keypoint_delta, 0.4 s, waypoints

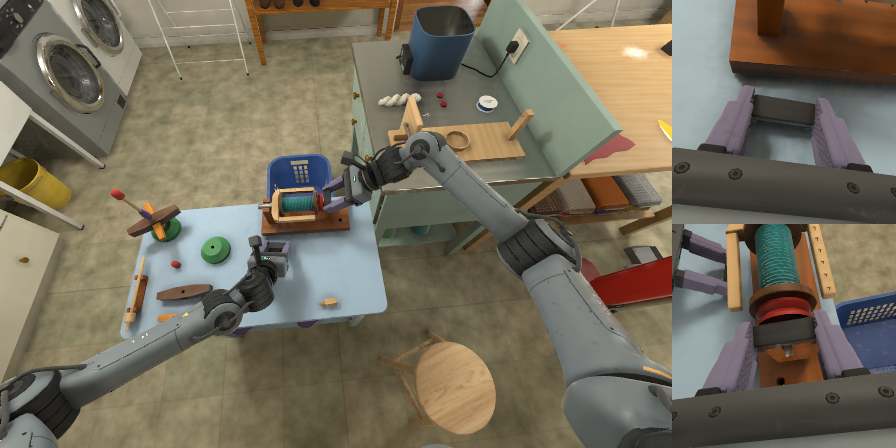R -19 627 380, -76 64 -5, -7 0 100, 53. L -174 725 275, 3 64 76, 100 0 -4, 53. Base. Camera 1565, 0 90 43, 100 0 0

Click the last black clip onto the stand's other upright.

R498496501501502510503502490 L500500500490500500510500499 B500500500
